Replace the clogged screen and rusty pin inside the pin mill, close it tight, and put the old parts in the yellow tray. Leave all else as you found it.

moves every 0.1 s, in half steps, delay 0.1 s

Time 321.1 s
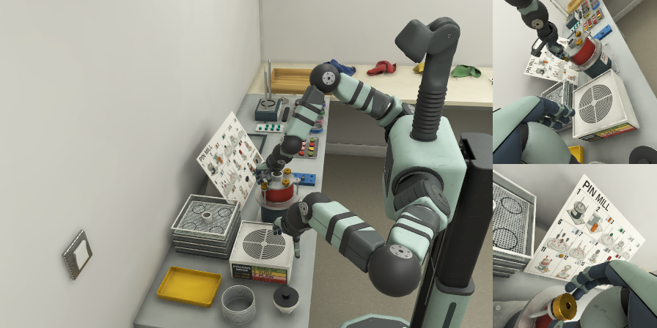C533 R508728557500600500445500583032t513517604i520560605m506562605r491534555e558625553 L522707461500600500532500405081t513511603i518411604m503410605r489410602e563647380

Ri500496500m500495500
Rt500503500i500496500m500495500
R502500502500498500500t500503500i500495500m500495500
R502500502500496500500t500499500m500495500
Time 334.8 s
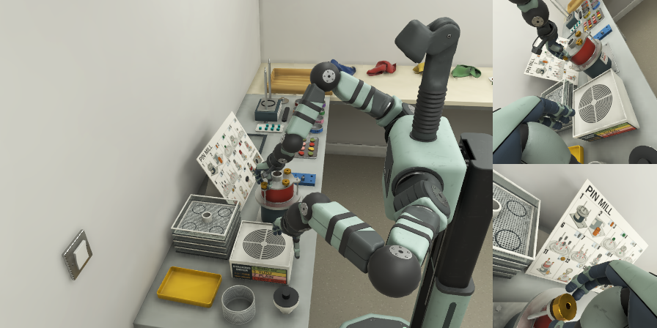C533 R508727557500600500445500583035t512515604i520563605m505564605r491533556e558625554 L522708461500600500532500405081t513511603i518411604m503410605r489410602e563647380

hold
hold
R502498500500498500500t500503500i500497500m500497500
Rt500505500i500495500m500495500
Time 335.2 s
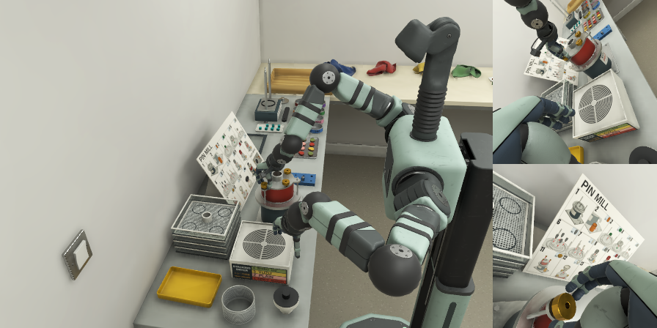C533 R508727557500600500445500583034t512516604i520563605m505563605r491533556e558625554 L522707461500600500532500405081t513511603i518411604m503410605r489410602e563647380

R502498502500498500500m500495500
Rt500504500i500495500m500495500
R502500502500498500500t500499500i500495500m500495500
Ri500495500m500495500
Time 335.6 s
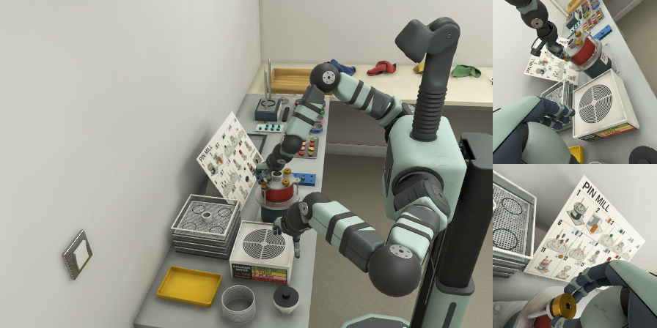C533 R508727557500600500444500583025t512519604i520557605m505557605r491533556e558625554 L522707461500600500532500405081t513511603i518411604m503410605r489410602e563647380

R502500502500498500500i500495500m500495500
R502500502500494500500i500501500m500495500
R504500502500484500500t501504499i500498499m500498499
R504500500498470500500t501512498i499495499m500496498r500501498
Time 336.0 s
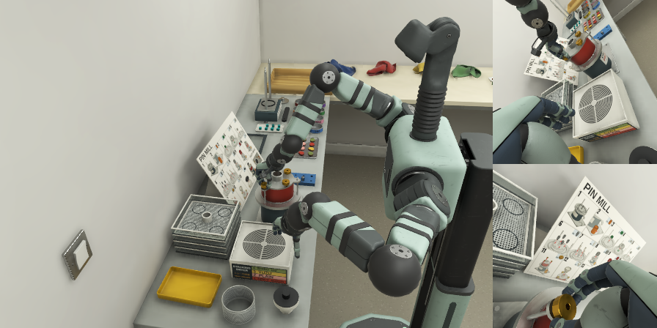C533 R508728557500600501439500579023t512518604i520555605m505553606r491533556e558625555 L522708461500600500532500405081t513511603i518411604m503410605r489410602e563647380

R502500500498440500500t501515497i499493498m500494497r501500497
R500500500498408500500t501512497i499493498
R500500500498394500500t501512497i499492497m500493497r500500498
R500500500500394500500i499492498r500500498
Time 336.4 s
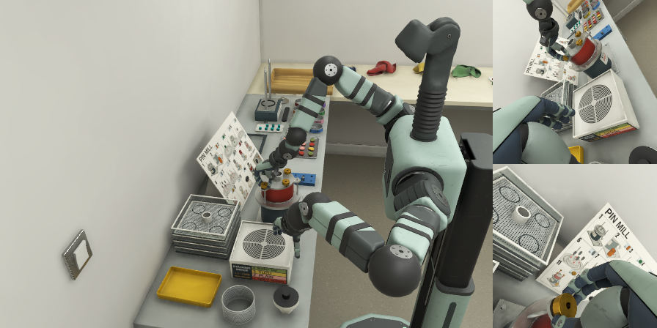C533 R508727557500600500410500543019t513521604i520554605m505552605r492534553e565621569 L522707461500600501532501405081t513511603i518411604m503410605r489410602e563647380

R502500498500396500500r500500498
R502500496500394500500t500515497i499491498r500500498
R502500496498390500500t500518495i498490497m499492497r500500498
R502500496498386500500t500519495r500500498
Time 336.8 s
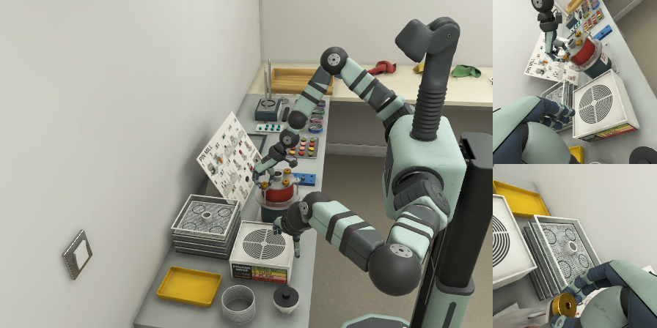C533 R507727557500600500404500470019t513521604i520553605m506552605r492534550e571624585 L522707461500600500532500405081t513511603i518411604m503410605r489410602e563647380

R502500496498382500500r500501498
R502500496500382500500t501517495m500493497
R502500496500382500500t501519495i499490497m500492497r500501499
R504500498500382500500t501519494r500501499
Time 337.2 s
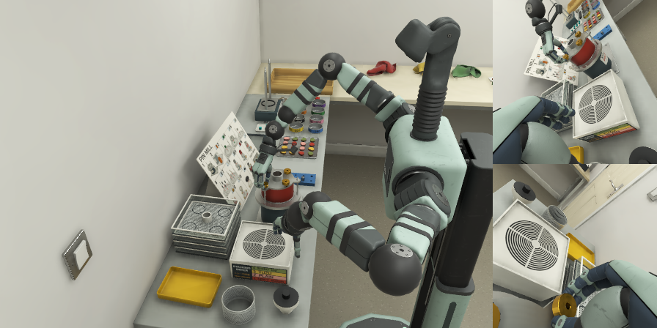C533 R507727557500600500458500409019t513521604i520553605m505551605r492535548e566632585 L522707461500600500532500405081t513511603i518411604m503410605r489410602e563647380

R504500498500382500500m500493497
R504500498500382500500r500501499
R504498498500384500500
R506498499500384500500
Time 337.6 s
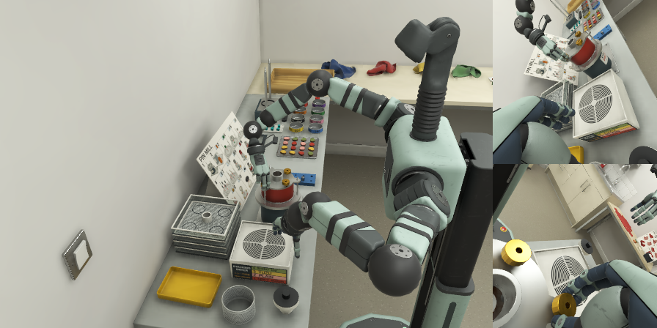C533 R508727556500600500541500409018t513522604i520554606m505552605r492536547e555646576 L522707461500600500532500405081t513511603i518411604m503410605r489410602e563647380

R506498499500384500500e465562433
R506498499502384500500
R504498502502384500500t500517495i498488496m500491496
R504498502502382500500
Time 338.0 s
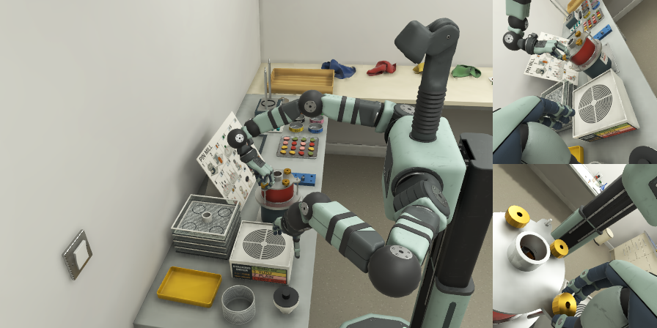C533 R508727556500600500598500480018t513522604i520554606m505552605r492536547e549656563 L522707461500600500532500405081t513511603i518411604m503410605r489410602e563648380

R504498502500396500500t500515496i498489496m500492497
R502498504500422500500t500517495i498488496
R502498502500452500500
R502498502502480500500m499491496
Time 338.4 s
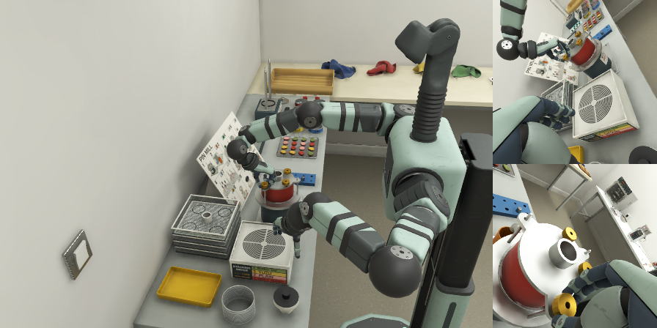C533 R509727556500600500593500536019t512522604i520554606m506552605r492536547e548657553 L522707461500600500532501405081t513511603i518411604m503410605r489410602e563648380

R502498502500496500500
hold
hold
R502498502500504502500t501510498i499494498m500495498
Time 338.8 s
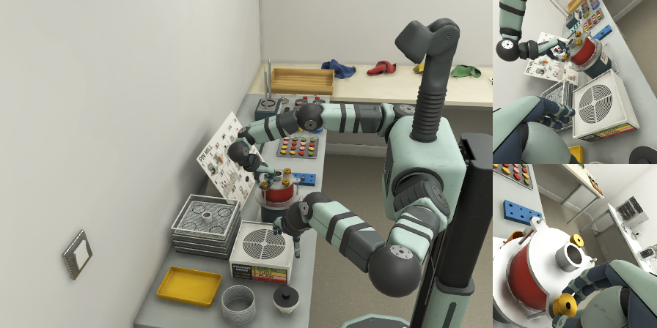C533 R509727557501600500591499541019t512522604i520554606m505552605r492536547e548658553 L522707461500600500532500405081t513511603i518411604m503410605r489410602e563648380

Rt500501500i500499500m500499500
R502498502500506502500t500499500i500501500m500501500
R502498502500510502500
R502500502500518502500t500499500i500501500m500500499
R502500500498532500500m500500499
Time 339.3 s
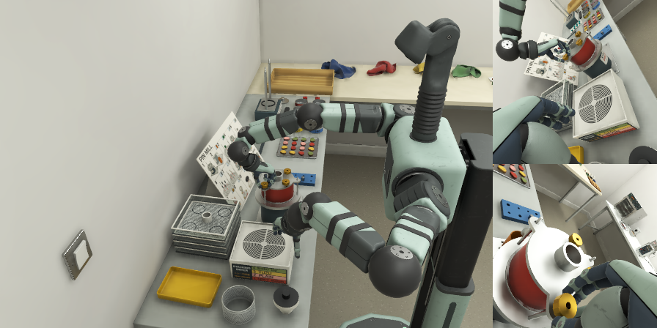C533 R508727557500600500594500533023t511520604i520556606m505555606r492536547e548657553 L522707461500600501532501405081t513511603i518411604m503410605r489410602e563648380

R504500500498564500500t500496500i500504500m500504500
R504500500500596502500t501493500i499509499m500510499r500499504
R504498502500614502500t501495500m500510499r500498505
R502498502500618502500t501498500i500504500m500505500r500498506
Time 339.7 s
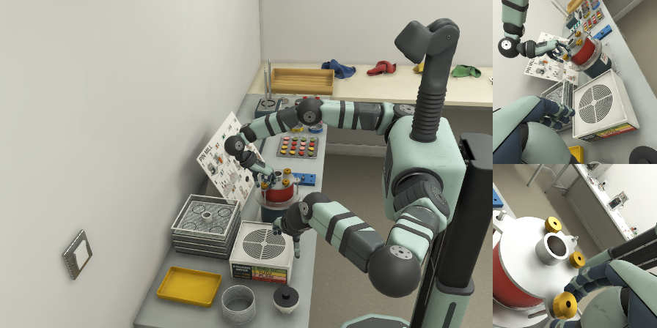C533 R508728556500600500597500475036t512515604i520564605m505563605r492535550e549655563 L522708461500600500532500405081t513511603i518411604m503410605r489410602e563648380

R502498500500616500500i501500500m500500501r500499504
R502500500498616500500t500501500i500499500m500498500r500500503
R502500500498616502500i500499500r500500502
R502498502500616502500
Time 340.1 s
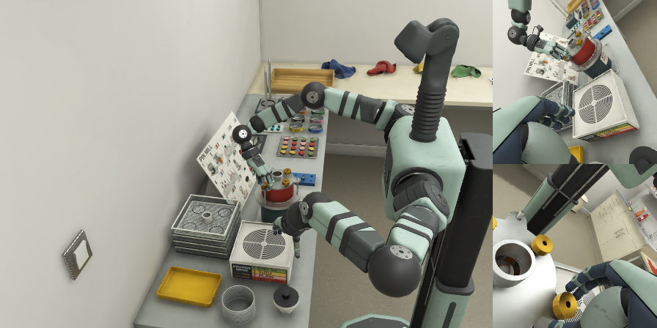C533 R507728556500600500545500411036t512515604i520564605m505563605r492534555e556645577 L522707461500600500532500405081t513511603i518411604m503410605r489410602e563648380

R502498502500616502500
R502500500500616502500
R502500500500616500500
R502500502500616500500
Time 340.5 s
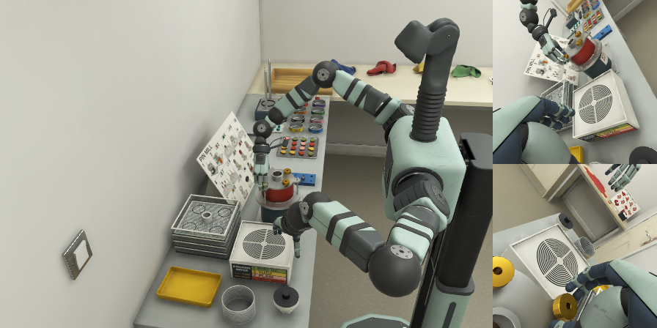C533 R507727557501600500463501407035t512515604i520563605m505563605r492534555e567632586 L522707461500600500532500405081t513511603i518411604m503410605r489410602e563648380

R500500502500616502500
R500498502500616502500
R502498502500614502500
R502498502502612502500
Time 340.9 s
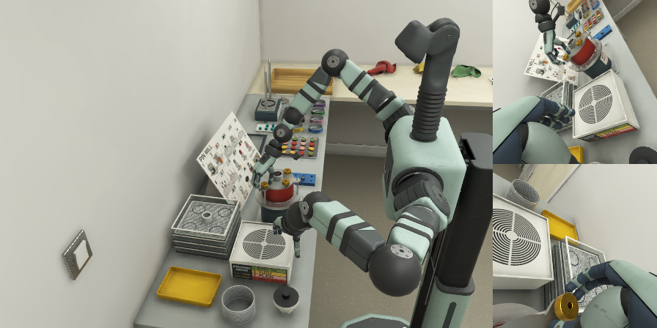C533 R508728557501600500406501465035t512515604i520563605m505563605r492534555e572624585 L522707461500600500532500405081t513511603i518411604m503410605r489410602e563648380

R502498502502610502500e466478427
R500496502502606502500
R500498502500606500500
R502498502500610500500
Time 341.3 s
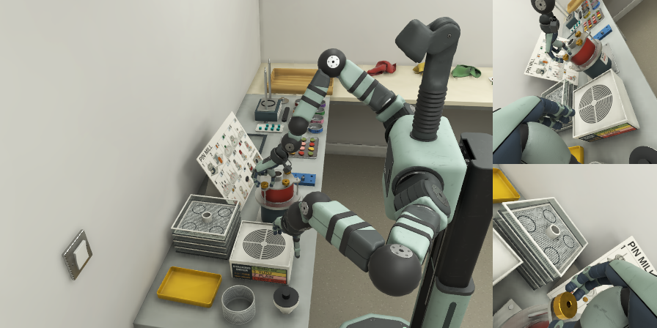C533 R508727557501600499413501549035t512515604i520563605m505563605r492534555e564621568 L522708461500600500532500405081t513511603i518411604m503410605r489410602e563647380

R502498500502598502500
R504498500502576502500
R504500502500548500500
hold
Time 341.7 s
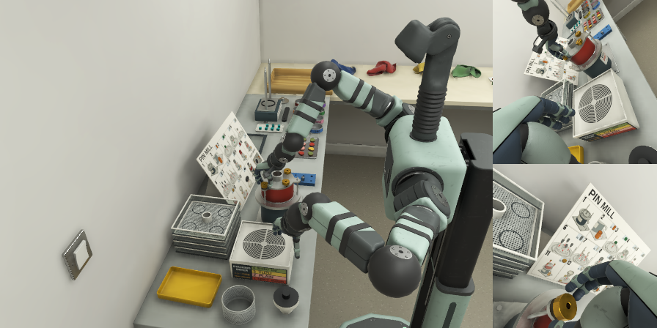C533 R508727557500600500443500582035t512515604i520563605m505563605r492534555e558625555 L522708461500600501532500405081t513511603i518411604m503410605r489410602e563647380

hold
R502498502500500500500
R502498500
Rt500503500i500496500m500497500
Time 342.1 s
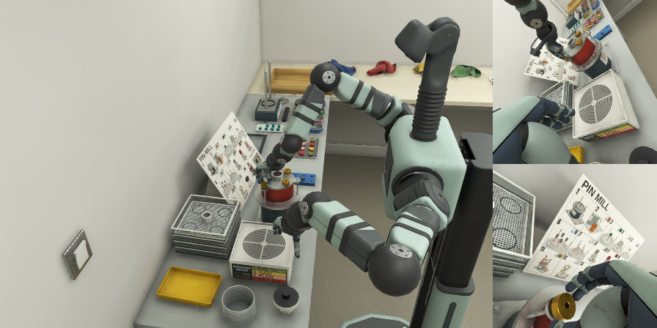C533 R508727557500600500445500583035t512515604i520563605m505563605r492534555e558625554 L522707461500600500532500405081t513511603i518411604m503410605r489410602e563647380

Rt500505500i500495500m500496500
R502500502500498500500i500495500m500496500
Rt500504500i500494500m500496500
Rt500504500i500494500m500496500
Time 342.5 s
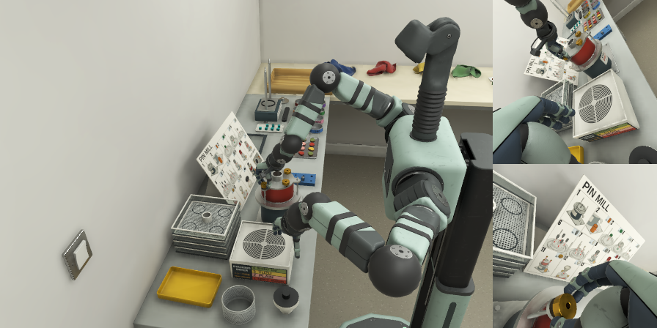C533 R508727557501600500444500583025t513520604i520557606m505558605r492534555e558625554 L522707461500600500532500405081t513511603i518411604m503410605r489410602e563647380

R502498502500498502500t500501500i500494500m500496500
Rt500499500i500499500m500496501
R502500502500496500500m500496501
R504500502500490500500m500495500
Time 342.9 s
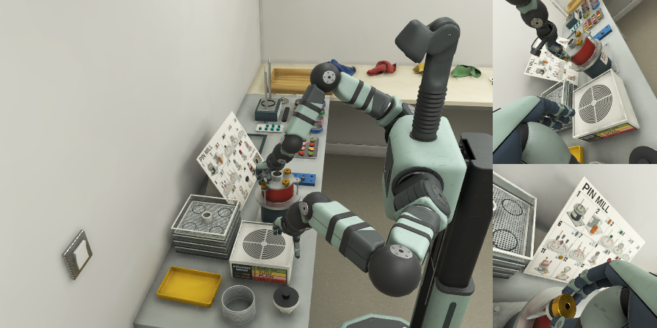C533 R508727557500600500443500582023t512519605i520555606m505554606r492534555e558625554 L522707461500600500532500405081t513511603i518411604m503410605r489410602e563647380

R504500502500480500500t500502500i499498500m500498500
R502500502498456500500t501508499i499495499m500497498
R500500500498422498500t501512497i499492498m500495497r500500498
R502500500498400498500t501515496i499491497m500493497
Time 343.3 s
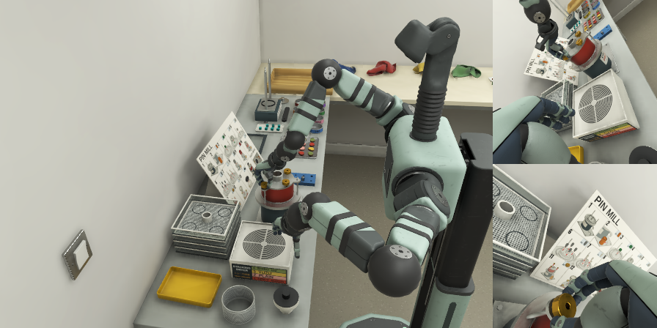C533 R508727557501600500420501560020t513521605i520554606m505552605r492534555e561622561 L522708461500600501532501405081t513511603i518411604m503410605r489410602e563647380

R502500500498394500500r500500497
R502500498498394500500
R502500498500394500500t501515496i499490497m500493497r500500498
R502500496500392500500t501518494i498489496m500492496r500500498
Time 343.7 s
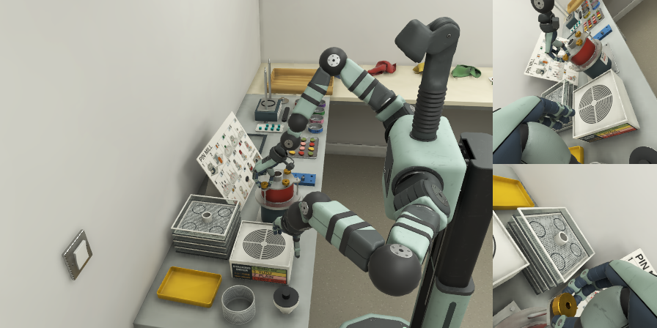C533 R507727557501600500401501489019t513521604i520554606m505552605r492534552e570622581 L522707461500600500532500405081t513511603i518411604m503410605r489410602e563647380

R502500496498388500500t501516495i498490497m500493497r500500498
R502500496498384500500t501515496i498491497r500500498
R504500498498382502500i499492498m500494498r500500498
R504498498500382502500t502517495i499491497m499493497r500501498
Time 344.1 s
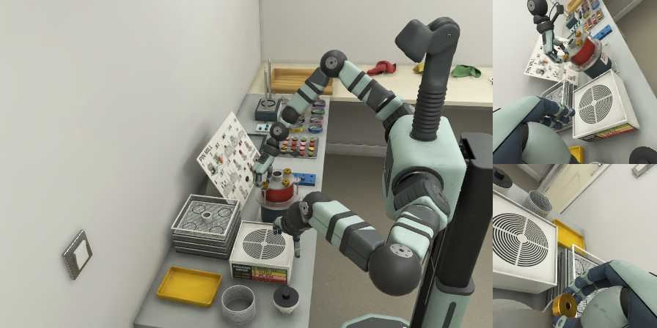C533 R507727557500600500440500420019t512521604i520554605m505552605r492534549e569629587 L522707461500600500532500405081t513511603i518411604m503410605r489410602e563647380

R504498498500382500500t502519495i499490497m499492497
R504498498500382498500t502519494i498489496
R504498500500382500500t502517495i498490497m500493497r500501499
R506498499500384500500t502519494i498489496
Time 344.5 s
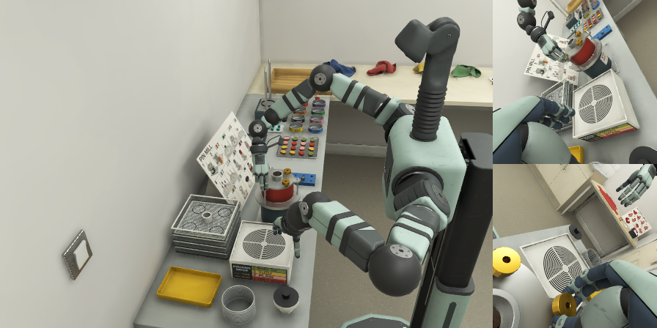C533 R507727556500600500521500402018t513522604i520554605m505551605r492535548e559641580 L522707461500600500532500405081t513511603i518411604m503410605r489410602e563647380

R506498499500384500500
R506498501502384498500i499488496r500501499e460566442
R506496501502384500500
R506494501500384500500
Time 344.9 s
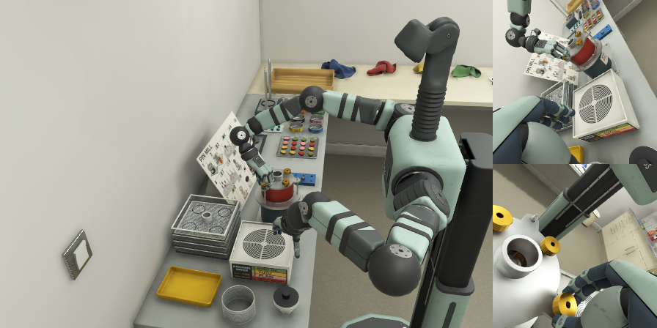C533 R508727556500600500592500460018t512522604i521554605m505551605r492536546e551653568 L522707461500600500532500405081t513511603i518411604m503410605r489410602e563647380

R504494504500384500500t502513497i498491498m500495498
R504494504502388500500
R504494504502410500500i498490497
R504494504502438500500t502515495i498489496m500493497
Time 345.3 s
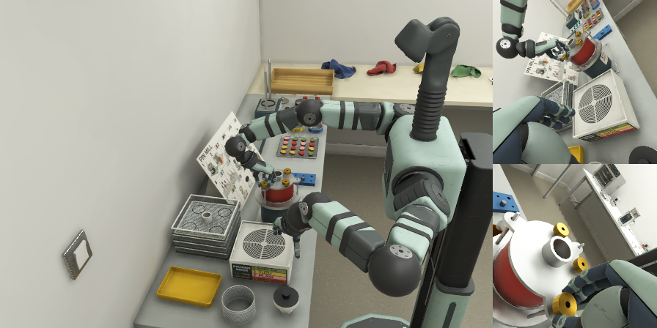C533 R508726556500600500595500531019t512522604i521554606m505552605r492536546e548656555 L522707461500600500532501405081t513511603i518411604m503410605r489410602e563647380

R502496504500468500500t503517495i498488496m500492497
R502498504500490500500t503519494
R502498504500500500500
Ri497488496
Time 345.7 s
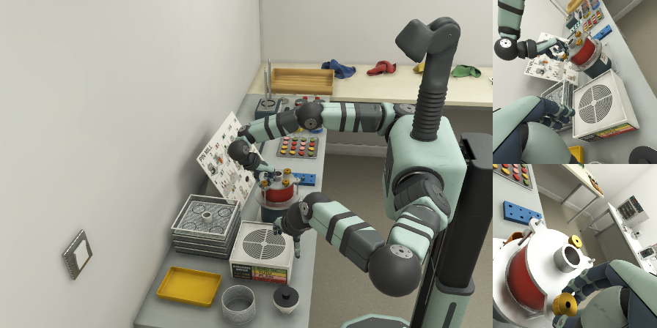C533 R508726556500600500591500541018t511522604i521554606m505552605r492536546e548657553 L522707461500600500532500405081t513511603i518411604m503410605r489410602e563647380

hold
R504488502500518502500
R504474502500536502500
R504466504498566502500
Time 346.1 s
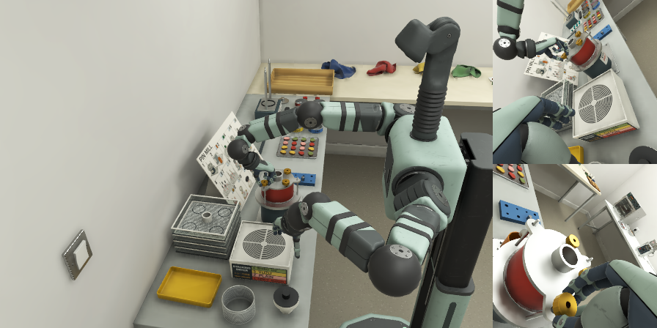C533 R508724556500600500595500531018t512522604i520554606m505552605r492536546e548654554 L522708461500600500532500405081t513511603i518411604m503410605r489410602e563647380

R506468503498590500500t503513497i499490497m500495498
R506474515498602500500m500494498
R507482529500604500500m500495498
R506490536500604500500i498491497
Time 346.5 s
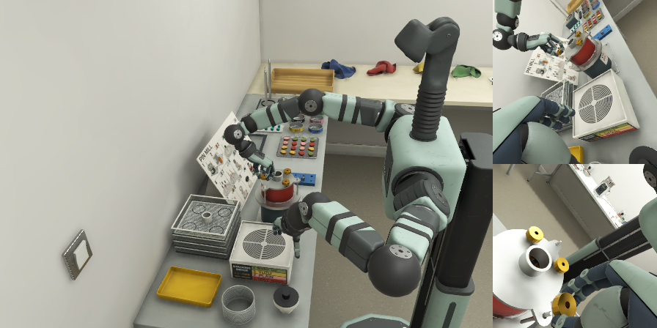C533 R508718560500600500589500454019t513521604i521554606m505551605r492536546e552648568 L522707461500600500532500405081t513511603i518411604m503410605r489410602e563647380

R506496534500604502500
R505500532500604502500t502514496
R507500531500604502500t502516495i498490497m500495498
R507500531500604500500t502518495i498489497m500494498
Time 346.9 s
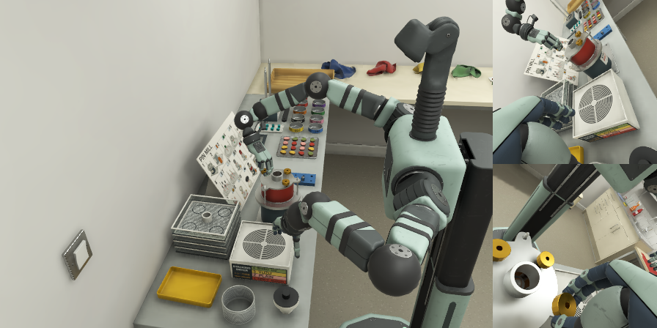C533 R509719566500600500542500409019t513521604i520554605m505551605r492536546e561640582 L522707461500600500532500405081t513511603i518411604m503410605r489410602e563647380

R505502532500600500500t503520494i498488496m500493497
R503508532498580502500
R503514530500554502500t502519494
R502520520500528500500t502517495i499489496m500494497
